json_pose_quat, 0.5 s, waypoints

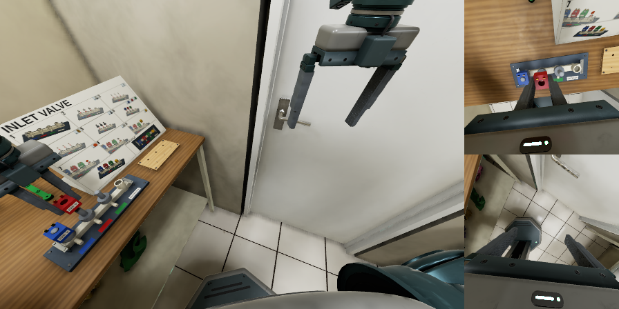R 391 -267 315, 0 0 -100, -12 -99 0, 128. L 400 385 129, 0 0 -100, 86 -51 0, 33. Base. Camera 133 -13 513, 69 -12 -72, -18 -98 0
{"right": {"position": [0.391, -0.267, 0.315], "rotation": [0.002, 0.998, -0.060, 0.001], "gripper": 0.128}, "left": {"position": [0.400, 0.385, 0.129], "rotation": [0.001, -0.868, -0.497, -0.001], "gripper": 0.033}, "base": [0.000, 0.000, 0.000]}

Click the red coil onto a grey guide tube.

{"right": {"rotation": [0.000, 0.998, -0.059, -0.001]}, "left": {"position": [0.400, 0.385, 0.125], "rotation": [0.000, -0.868, -0.497, -0.001], "gripper": 0.023}}
